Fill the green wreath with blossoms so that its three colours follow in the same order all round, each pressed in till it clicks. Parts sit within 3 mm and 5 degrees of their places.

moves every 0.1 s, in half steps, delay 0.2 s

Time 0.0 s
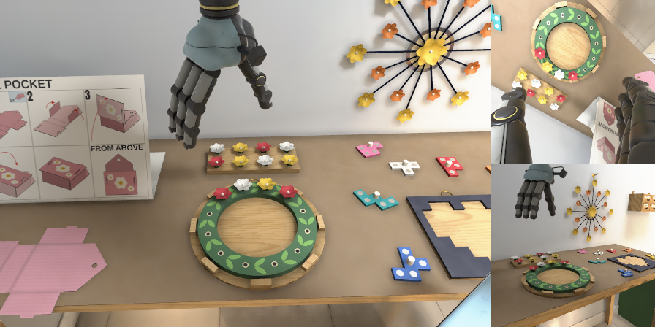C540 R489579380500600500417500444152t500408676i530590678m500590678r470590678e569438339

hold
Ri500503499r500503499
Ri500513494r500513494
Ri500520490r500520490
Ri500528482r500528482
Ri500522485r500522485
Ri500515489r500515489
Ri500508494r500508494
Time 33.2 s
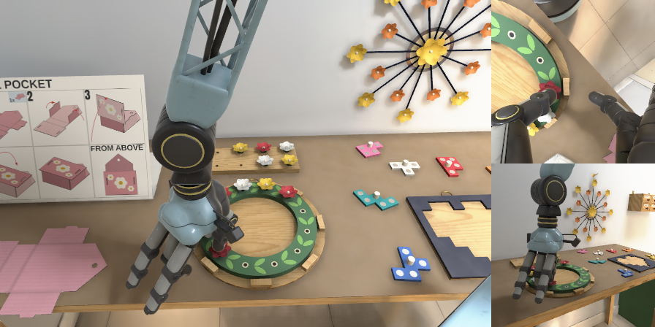C540 R477632340499600499428499431054t500460675i530625657m500537678r470624657e528459338

R500500500
R500484504t500500502
R507472533
R514470566t500501500
R519482590
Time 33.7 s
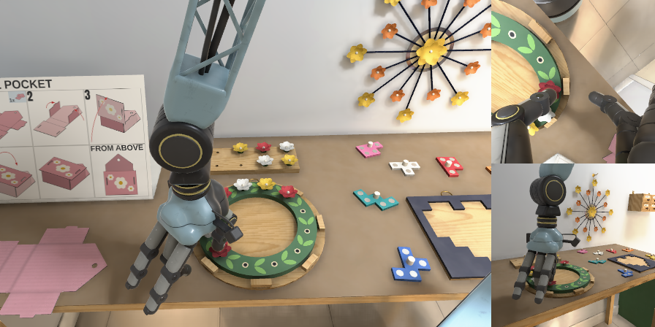C540 R476631340499600499428499430054t500460676i530625657m500537678r470624657e529458338

R519494602t500500499
R520500604
R521500606
R521500603
R520500604
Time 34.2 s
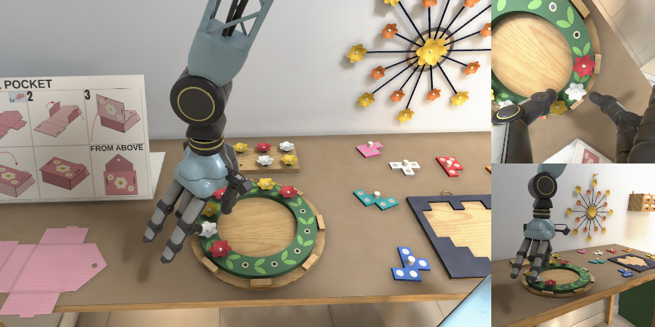C540 R481627363498600498428497430053t500461676i530625657m500537678r470624657e541458353

R520500604
R520500604
R521500603
R521500603
R520500604
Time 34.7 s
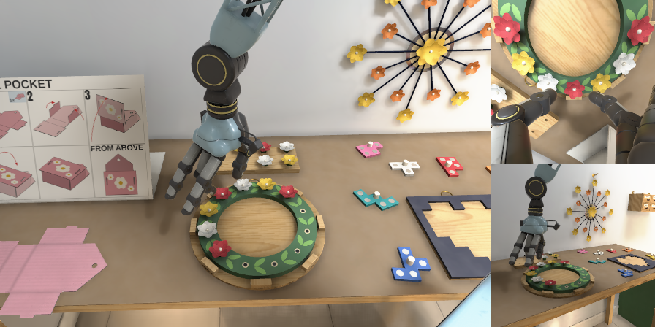C540 R486627390498600498428497430054t500460676i530625657m500537678r470624657e551464367

R520500604
R519500602
R520500601
R517506591
R516512576
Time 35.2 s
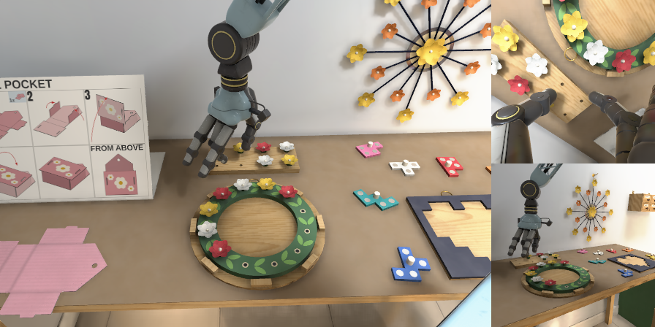C540 R491627418498600497428496430054t500460676i530625657m500537678r470624657e560472379

R509518548502500499500
R506520522
R501514506
hold
hold
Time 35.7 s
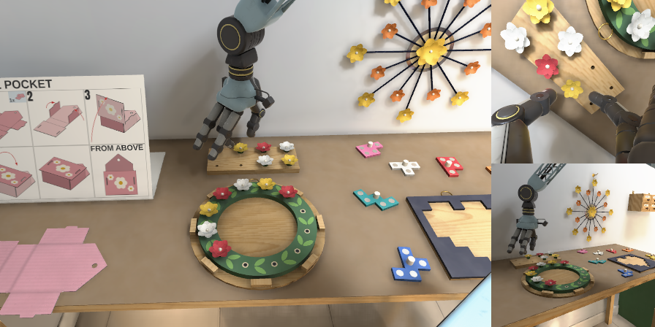C540 R494630434498600497428497430054t500460676i530625657m500537678r470624657e562480387

hold
R499512498
R497522499
R497526499
R499522498
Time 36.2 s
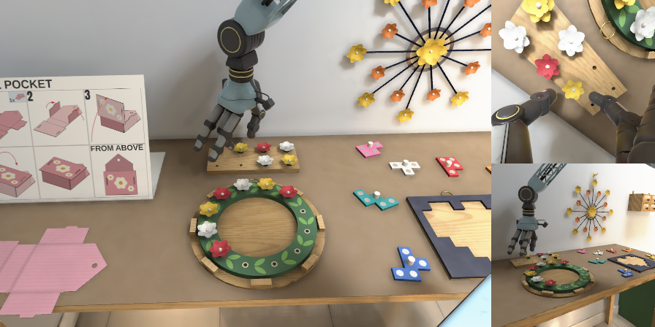C540 R494632434498600498428497430054t500460676i530625657m500537678r470624657e562481387

R500516500
R500510500
R500504500
hold
hold
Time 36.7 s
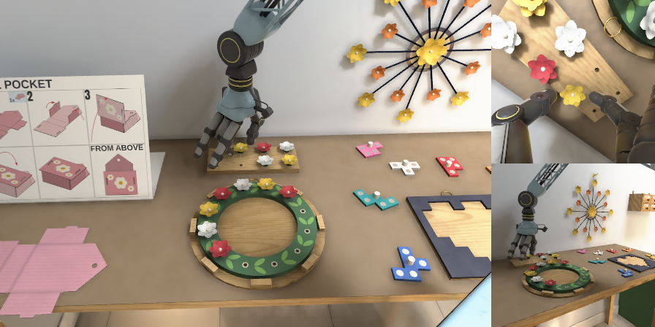C540 R494637434498600498428497430054t500460676i530625657m500537678r470624657e560484389

Rt500503500m500496500
Rt500505500m500495500
Rm500495500
Rt500505500m500495500
Rt500505500m500495500
Rt500505500
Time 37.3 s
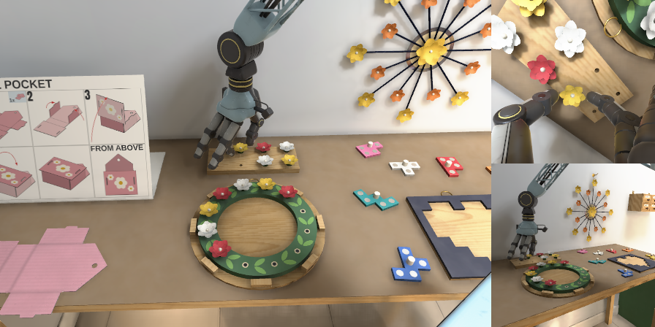C540 R494637434498600498428497430045t500464676i530625657m500533678r470624657e560484388

Rt500502500i500499501m500496499r500499501
Rt500504499i500495505m500492498r500494505
Ri500493506r500493506
Rt500506499i500492507m500491498r500492506
R500490500i500491507r500492506
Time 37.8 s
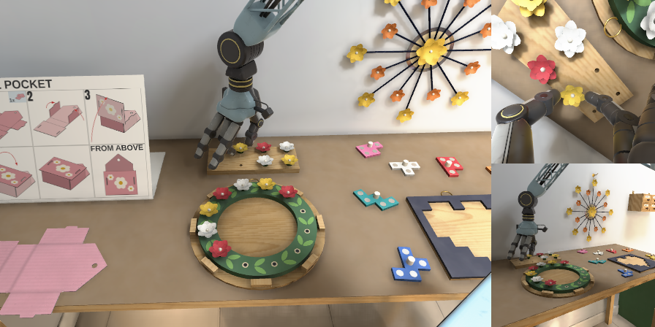C540 R494637434498600498428497430040t500467676i530623659m500530678r470622659e560484388

R500474500i500494505r500492506
R500454488i500495504r500492505
R501440469r500492505
R501444442i500498501r500492505
R502470414r500492505
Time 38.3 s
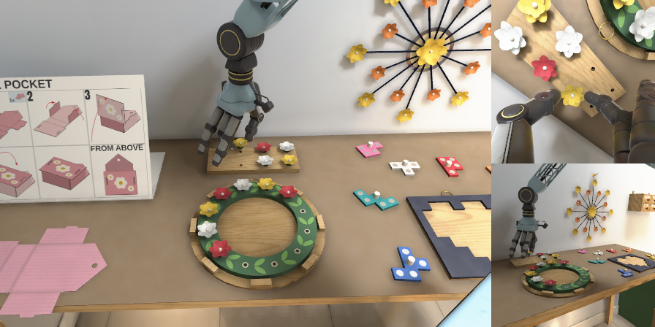C540 R494631433498600498428497430039t500467676i530611668m500529678r470609668e561481387

R504494397i500499501r500492504
R502502391i500496502r500494503
R503500392
R503498392
R503500392i500496502r500499501
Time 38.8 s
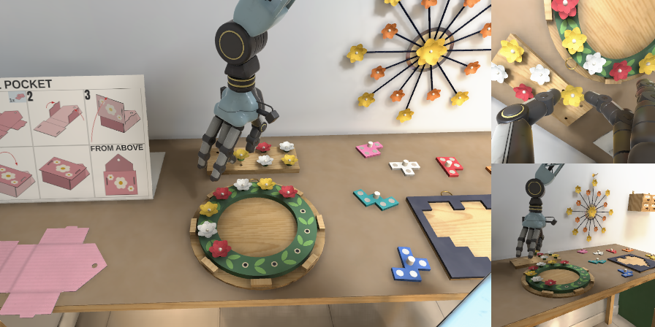C540 R494625408498600499428497430039t500467676i530607671m500529678r470599674e560467375

R503500392i500495503
R502500391
R502500391
R503500392
R503500392
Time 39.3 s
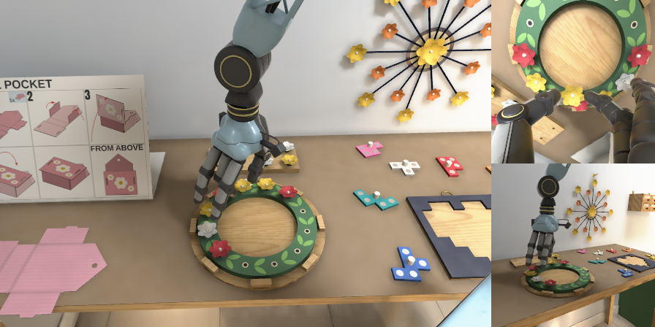C540 R496625380498600499428497431039t500467676i530601674m500529678r470598675e554457362

R502498391
R504500390
R503508400
R503520416
R501528444
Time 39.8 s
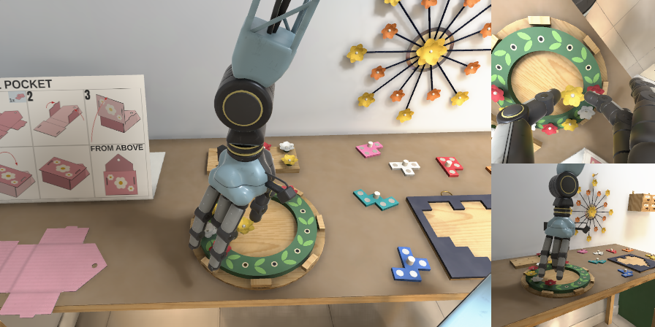C540 R497625351498600499428497431039t500467676i530600674m500529678r470598675e546451346

R501528474
R501520493
R501510502
hold
R500500500
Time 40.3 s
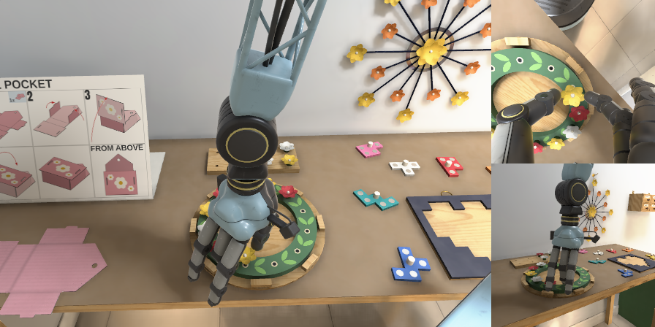C540 R497631341498600498428497431039t500467676i530600674m500529678r470598675e537453339

hold
hold
R501504502
R501506502
R500508500
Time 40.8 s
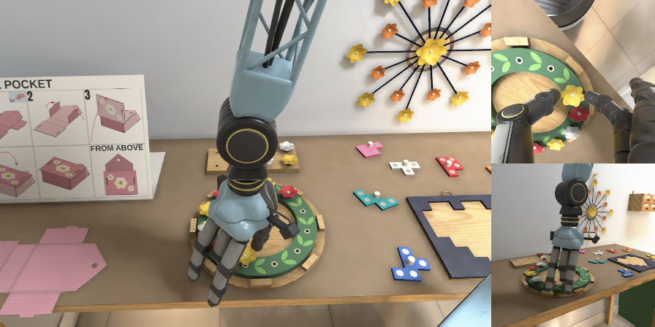C540 R497632341498600498428497430039t500467676i530600674m500529678r470598675e536453339

R499506498
R502506499
R502506499
R500506500
R500506500
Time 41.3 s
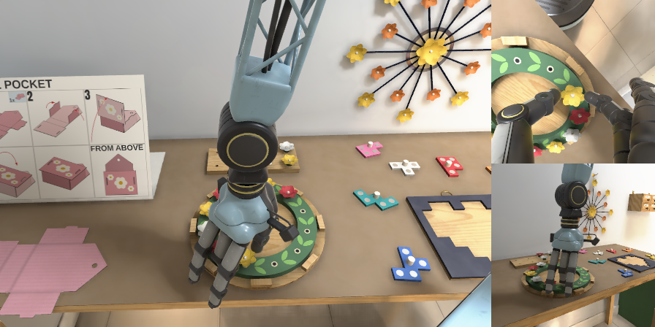C540 R497634341498600498428497430039t500467676i530600674m500529678r470598675e535454340

R500506500
R500506500
hold
hold
hold
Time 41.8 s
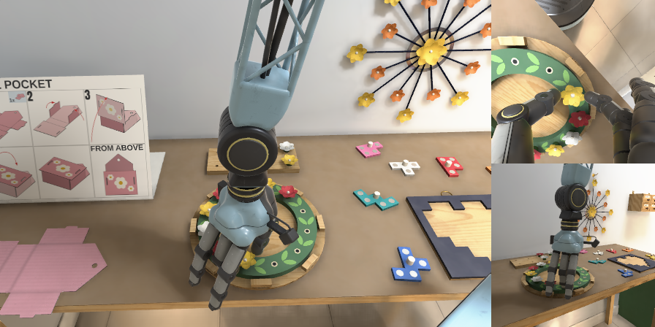C540 R497635341498600498428497430039t500467676i530600674m500529678r470598675e533455340

Rt500503499m500496499
Rt500500499m500499500
Rt500499500m500501500
Rt500499500
Rt500499500m500501500
Rt500499500m500501500
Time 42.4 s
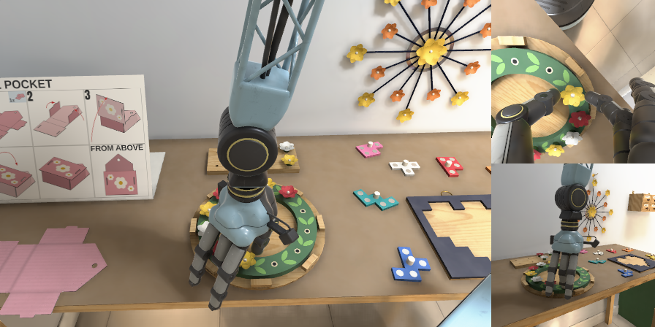C540 R497635341498600498428497430041t500466676i530600674m500530678r470598675e533455340

Rt500495500i500502499m500505500r500502499
Rt500494500i500513492m500506500r500514492
Rt500495500i500515490r500517490
Ri500514490r500519487
Rt500499500i500513490r500514490
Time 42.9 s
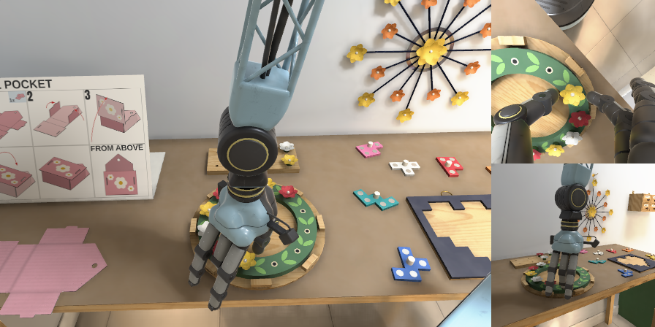C540 R497635341498600498428497430049t500463676i530603673m500535678r470601674e533455340

Ri500510492r500510492
R500494500i500508494r500507495
R500486500
R498478497r500502498
R492476491
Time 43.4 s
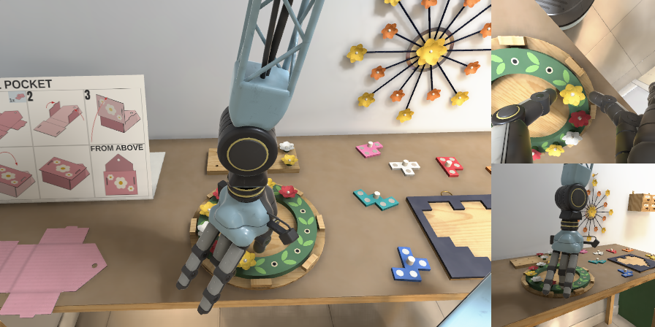C540 R497635341498600498428497430054t500460676i530623659m500537678r470623659e534455340

R482480480
R470488471r500503497
R468498468
R473506472r500504496
R482512480
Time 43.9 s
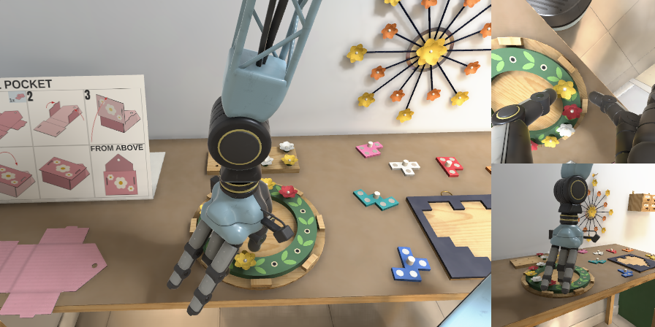C540 R493630338498600498428497430054t500460676i530624657m500537678r470622660e536452336

R491516492
R499516498r500504496
R500516500
R500518500
hold
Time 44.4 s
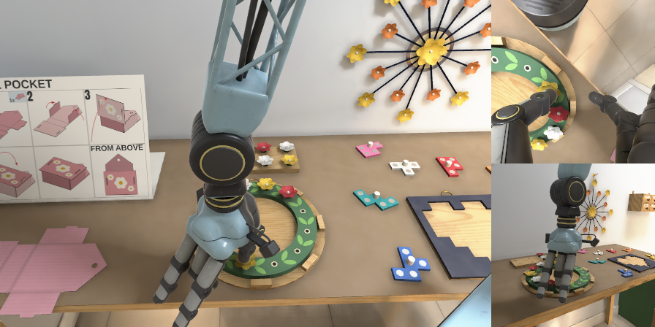C540 R489632333499600499428498431053t500461675i530624657m500537678r470622660e530454333

hold
R500496500
R502480508t500499502
R512470537t500500501
R519470570497500502500
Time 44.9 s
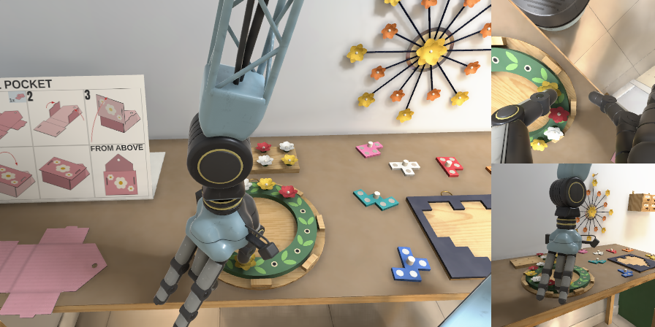C540 R489632333499600500428499431054t500460675i530624657m500537678r470622660e530454332

R524484595496500500500
R527496604496500498500
R528500606
R526500607499500498500
R527500609499500498500
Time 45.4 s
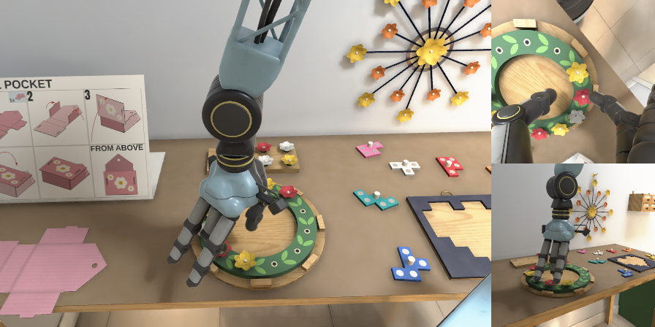C540 R494627351499600497428497430054t500460676i530624657m500537678r470622660e543453347

R526500607497500499500
R528500606
R528500606499500498500
R528500606
R528500606499500498500
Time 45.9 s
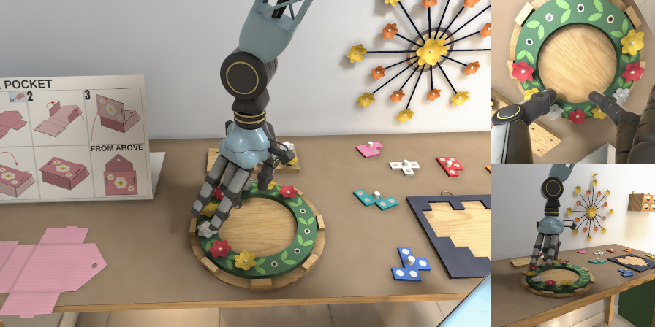C540 R501627380500600495429496430054t500460676i530624657m500537678r470622660e557458364

R528500606499500498500
R527500604
R524506595499502498500
R521514582
R512522553
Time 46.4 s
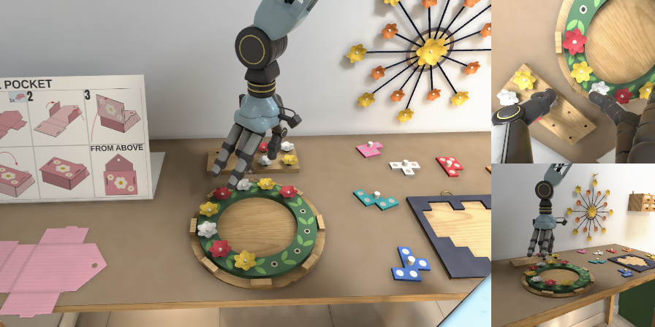C540 R508627408502600493429496430054t500460676i530624657m500537678r470622660e567465377

R506522522502500499500
R502514503
hold
R500500500
hold
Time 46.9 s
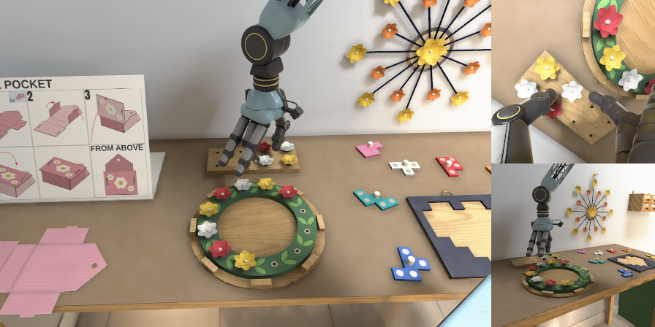C540 R511631420503600493428497431054t500460676i530624657m500537678r470622660e569472383

R500502500
R498512501
R498522501
R498524501
R500520500
R502514499
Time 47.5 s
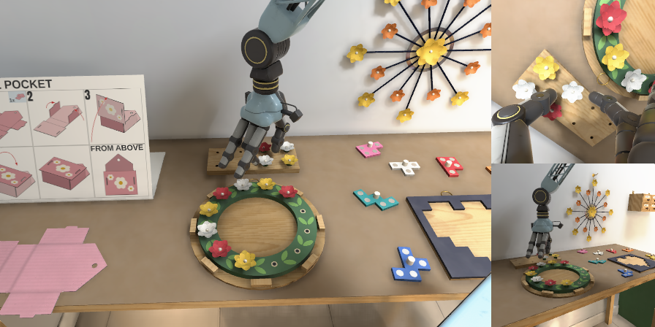C540 R510634420503600493428497431054t500460676i530624657m500537678r470622660e568474384

R500510500
hold
hold
hold
Rt500504500m500496500r500503497
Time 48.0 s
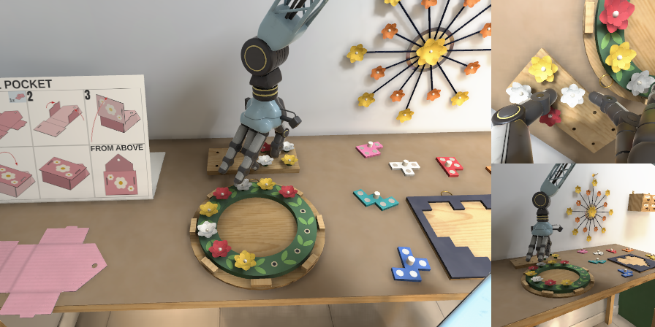C540 R510637420503600493428497430054t500460676i530624657m500537678r470622660e567476385

Rt500506500m500494500
hold
Rt500506500m500494500
Rt500504499m500496499r500503497
Rt500506498i500497503m500492498r500500499
Rt500506498i500492507m500491497r500496503
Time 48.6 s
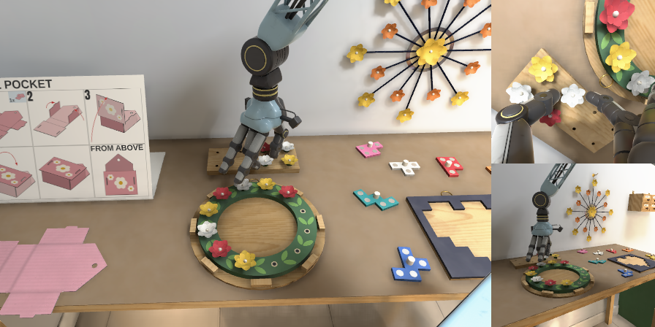C540 R510637420503600493428497431042t500466676i530624657m500531678r470621660e567476385

Rt500506499i500491507m500491498r500494505
R500492500i500490508r500495504
R502476499i500493505r500497502
R501454490i500492505r500498502
R500436475
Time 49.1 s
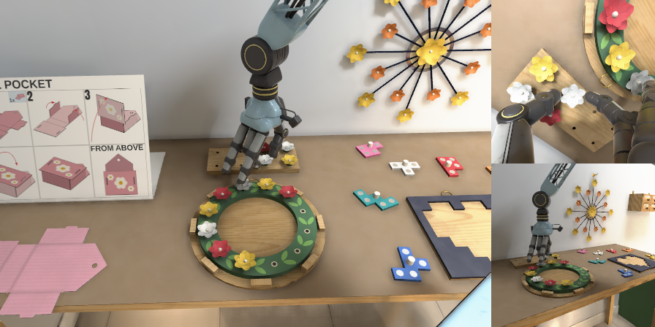C540 R510636420503600493428497430040t500467676i530614666m500530678r470612667e567476385

R499444450i500494504r500498501
R500470419i500493504r500498501
R501492401
R500500394
R500500394i500497501
